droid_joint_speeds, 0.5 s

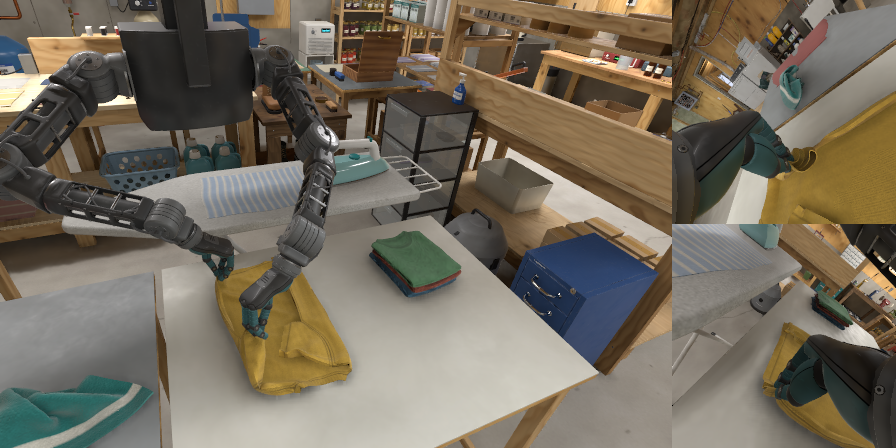R joints 58 44 -85 104 82 -48 -32, 435 -67 41, -1 -4 -100, 8 100 -4, 0, tips 15 40 124, 21 49 125, 3 47 125, -12 47 122. L joints 62 7 -66 44 90 -45 -65, 692 -38 77, 25 -12 -96, -19 97 -17, 0, tips 13 -45 124, 22 -52 126, 5 -48 125, -12 -47 121. Torso joints 379. Base. Camera 1238 -170 740, -72 40 -57, 45 89 5

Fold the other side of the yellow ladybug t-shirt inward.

[0.09, -0.15, -0.04, -0.03, -0.16, -0.17, 0.23, 1.00, 0.000, 0.000, 0.000, 0.000, 0.000, 0.000, 0.000, 0.000, 0.000, 0.000, 0.000, 0.000, 0.04, 0.10, 0.05, 0.05, 0.00, -0.06, -0.14, 1.00, 0.000, 0.000, 0.000, 0.000, 0.000, 0.000, 0.000, 0.000, 0.000, 0.000, 0.000, 0.000, 0.000, 0.000, 0.000, 0.000]
